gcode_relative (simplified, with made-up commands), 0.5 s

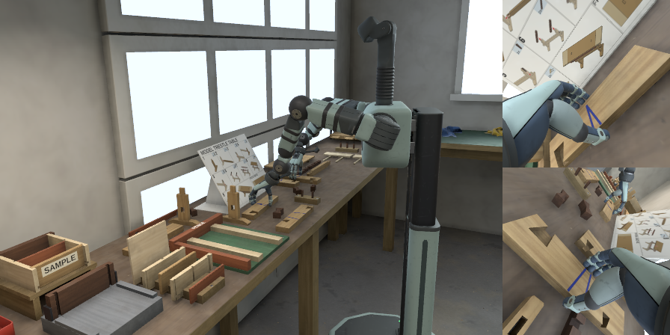R 444 -441 26, 0 1 -100, 33 95 1, 61, tips 13 3 104, 18 76 105, 3 76 105, -10 76 102. L 542 3 28, 1 0 -100, -97 23 -1, 61, tips 13 -3 105, 18 -76 105, 3 -76 105, -10 -76 102. Base. Camera 179 1712 642, 22 -94 -25, -97 -22 -4

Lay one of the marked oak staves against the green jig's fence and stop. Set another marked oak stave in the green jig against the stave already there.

T1 G91 G1 X0.2 Y-0.2 Z-7.2 A0.0 B0.0 C0.0 S38.2
T1 M100 (thumb) 0.1 2.2 0.0
T1 M100 (index) -0.1 -5.0 0.0
T1 M100 (middle) 0.0 -1.4 0.1
T1 M100 (ring) 0.0 -1.7 0.0
T2 G91 G1 X-0.2 Y-0.2 Z-8.2 A0.1 B0.1 C0.0 S49.1
T2 M100 (thumb) 0.2 -7.3 0.0
T2 M100 (index) 0.0 3.7 -0.1
T2 M100 (middle) 0.0 0.6 0.0
T2 M100 (ring) 0.0 2.0 0.0
